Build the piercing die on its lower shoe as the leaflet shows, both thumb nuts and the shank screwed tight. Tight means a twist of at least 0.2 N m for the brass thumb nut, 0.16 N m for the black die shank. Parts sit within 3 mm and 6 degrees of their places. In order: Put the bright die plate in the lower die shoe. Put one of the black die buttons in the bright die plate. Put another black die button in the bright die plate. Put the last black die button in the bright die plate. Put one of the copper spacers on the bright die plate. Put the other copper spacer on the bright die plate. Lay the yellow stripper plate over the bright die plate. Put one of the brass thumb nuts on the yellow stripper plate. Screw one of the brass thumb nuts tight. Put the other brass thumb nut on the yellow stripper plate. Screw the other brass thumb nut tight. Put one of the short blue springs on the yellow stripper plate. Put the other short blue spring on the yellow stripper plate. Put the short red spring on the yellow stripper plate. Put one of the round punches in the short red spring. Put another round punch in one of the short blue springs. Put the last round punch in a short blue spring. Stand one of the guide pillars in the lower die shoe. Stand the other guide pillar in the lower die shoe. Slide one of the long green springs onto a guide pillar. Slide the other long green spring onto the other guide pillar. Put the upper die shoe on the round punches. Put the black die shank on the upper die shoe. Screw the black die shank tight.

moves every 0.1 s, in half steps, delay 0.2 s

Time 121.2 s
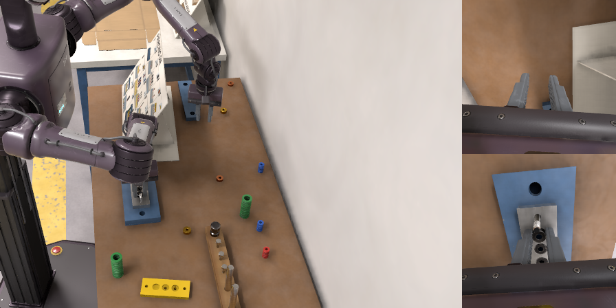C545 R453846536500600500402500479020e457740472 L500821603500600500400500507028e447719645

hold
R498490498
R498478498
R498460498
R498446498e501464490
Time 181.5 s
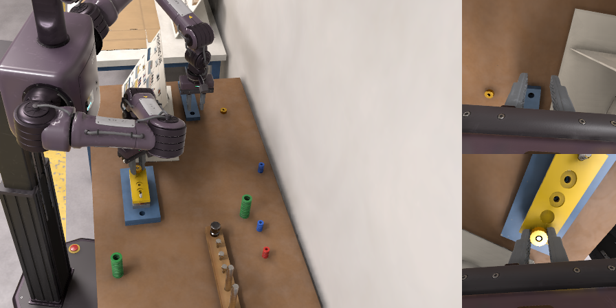C545 R449839556500600500415500448024e476741494 L492821617500600500402500479032e445724666

R498498498500614500500e500498502
R498498498500612500500e500502500
R498498498500612500500
R498498498500606500500e498518494
R498498498500564500500
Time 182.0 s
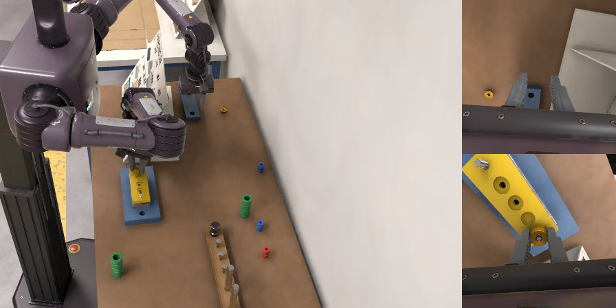C545 R449839556500600500414500551024e476743494 L492821617500600500402500479032e445724666

R498498498500522500500
hold
hold
R498498498500496500511
R498498498500484500500e502486504
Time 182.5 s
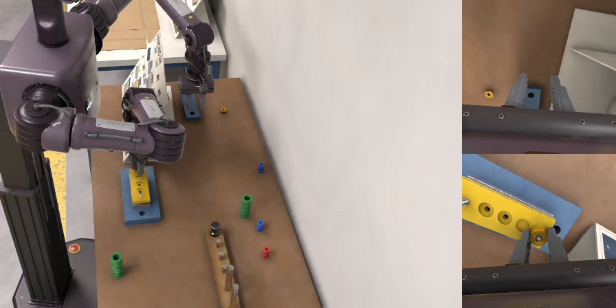C545 R449839556500600500433500574024e475744493 L492821617500600500402500479032e445724666

R498498498500446500500
R498498498500406500500
R498498498500390500500
R498498498500388500500e500460520
R496500498500388500500
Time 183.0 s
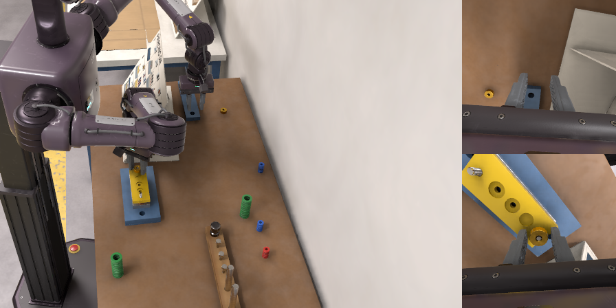C545 R449839556500600500405500531035e476740495 L492821617500600500402500479032e445724666

R498498498500386500500
R498498498500386500500e497460516
R498500498500388500500e499482508
R498498498500388500500
R498498498500388500500e502500496
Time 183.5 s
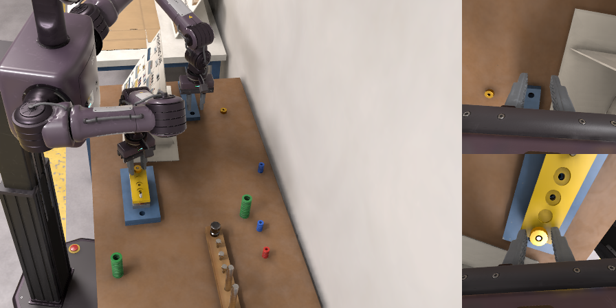C545 R449839556500600500428500430035e475729500 L492821617500600500402500479032e444724666

R498500498502386500500e501506494
R498500498502386500500e500502498
R498498498500388500500e500500500
R496498498500396500500e500498500
R498500498500434500500
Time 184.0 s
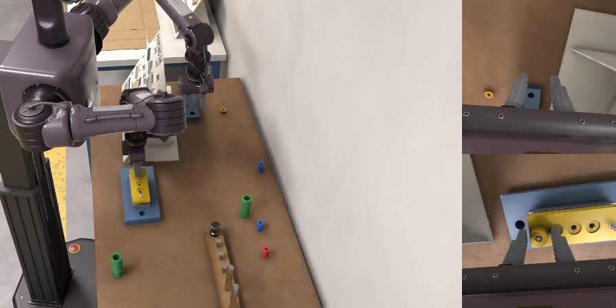C545 R449839556500600500528500404035e475729500 L492822617500600500402500479032e445724666

hold
hold
hold
R498498498502504500466
R496498498500514500500
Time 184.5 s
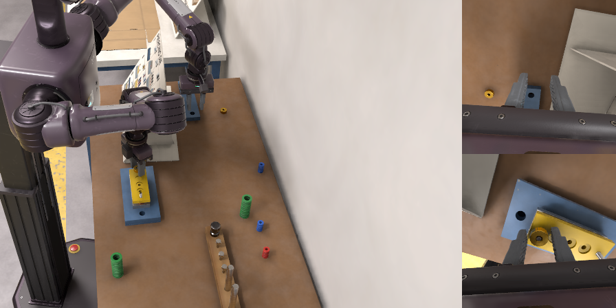C545 R449839556500600500563500423035e475728501 L492821617500600500402500479032e445724666

R496500498500554500500
R498500500500594500500
R500500498500610498500
R498498498500612498500
R498498498500612500500
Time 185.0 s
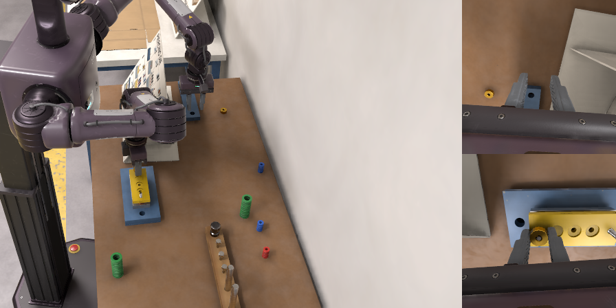C545 R449839556500600500517500402025e476733498 L492821617500600500402500479032e445724666

R498498498500612500500e499530486
R498498498500614500500e499512494
R498498498500614500500e500504498
R498498498500612500500e500500500
R498498498500612500500e500500500
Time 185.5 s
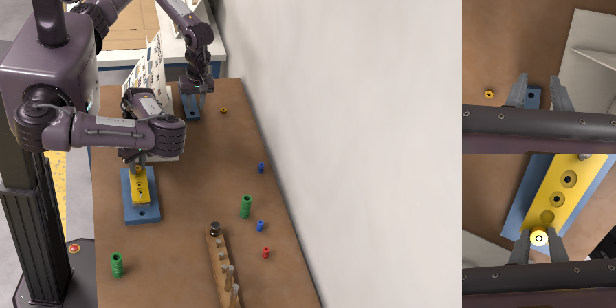C545 R449839556500600500421500439025e476741494 L492821617500600500402500479032e445724666

R498498498500614500500e500500500
R498498498500614500500e500500500
R498498498500612500500
R498498498500604500500e497526490
R498498498500564500500
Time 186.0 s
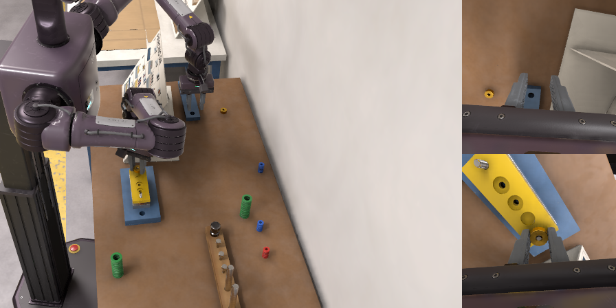C545 R449839556500600500409500542025e476741494 L492821617500600500402500479032e445724666

R498498498500522500500
hold
hold
R498498498500496500510
R498498498500486500500
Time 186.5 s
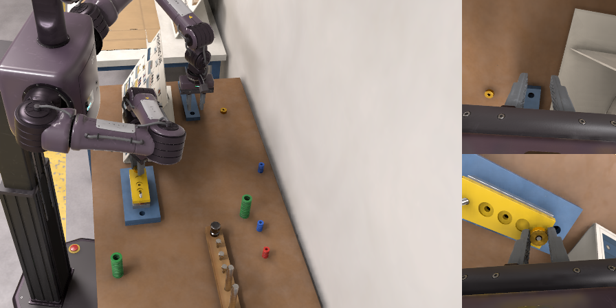C545 R449839556500600499432500574025e475745493 L492821617500600500402500479032e445724666

R498498498502446500500
R496498498502406500500e503470510
R496500498500390500500
R498500498500388500500
R500498498500388500500e501460516
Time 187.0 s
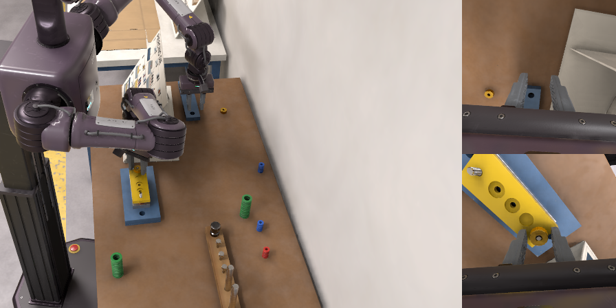C545 R449839556500600500405500531035e476742494 L492821617500600500402500479032e445724666

R498498498500388500500
R498500498500386498500
R498498498500386500500
R496498498500388500500e499480508
R498500498502388500500e500494500
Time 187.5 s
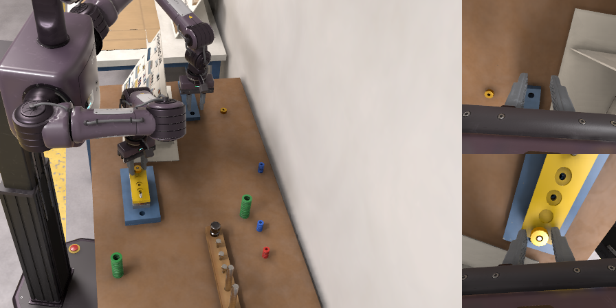C545 R449839556500600500428500430035e476732499 L492821617500600500402500479032e445724666

R498500496500388500500e500498500
R498498496500388500500e500500500
R498498500502386500500e500500498
R498500500502394500500e498494504
R498498498500436500500e500498500
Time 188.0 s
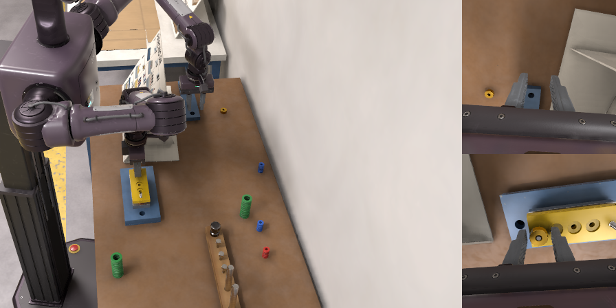C545 R449839556500600500539500408035e475729500 L492821617500600500402500479032e445724666

R498498498500478500500
hold
hold
R498498498500506500465
R498498498500516500500
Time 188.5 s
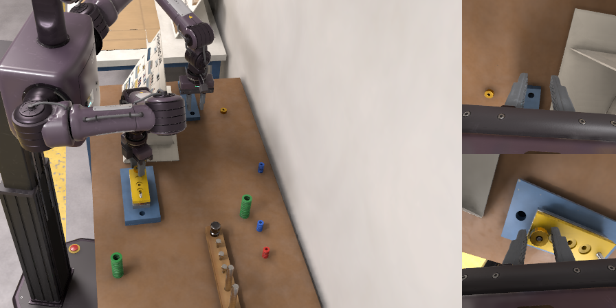C545 R449839556500600500564500423035e475729501 L492821617500600500402500479032e445724666

R498500498500554500500
R498500498500592498500
R498498498500610498500
R498498498500612500500e501534484
R498500498500612500500
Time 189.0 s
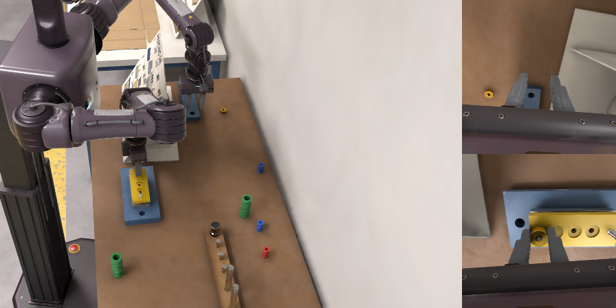C545 R449839556500600500518500402024e476733498 L492821617500600500402500479032e445724666

R498500498500614500500
R498500498500614500500e499522490
R498500498500612500500e500502500
R498498498500612500500e500498500
R498498498500614500500e500498500
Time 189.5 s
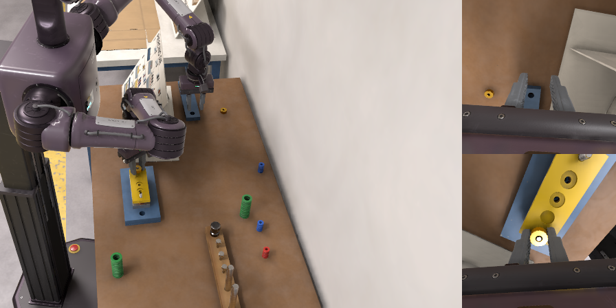C545 R449839556500600500421500439024e476742494 L492821617500600500402500479032e445724666

R498498498500614500500e500500500
R498498498500612500500e500500500
R498498498500614500500
R498498498500606500500
R498498498500564500500
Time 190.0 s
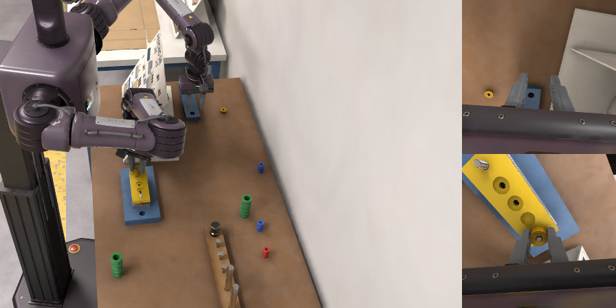C545 R449839556500600500409500541024e476742494 L492821617500600500402500479032e445724666

R498498498500522500500
hold
hold
R498498498500496500511e500494504
R498498498500484500500e501488508
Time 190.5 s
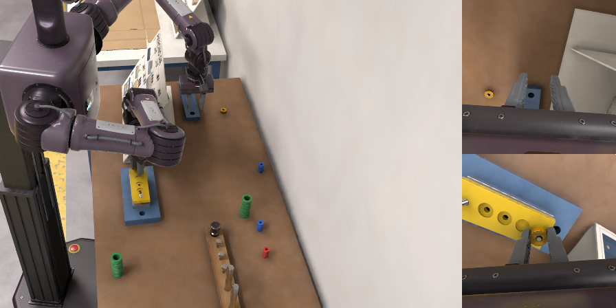C545 R449839556500600500433500574024e475746492 L492821617500600500402500479032e445724666

R498498498500446500500
R498498498500406500500
R498500498500390500500e503464516
R498500498500388500500
R498498498500388500500
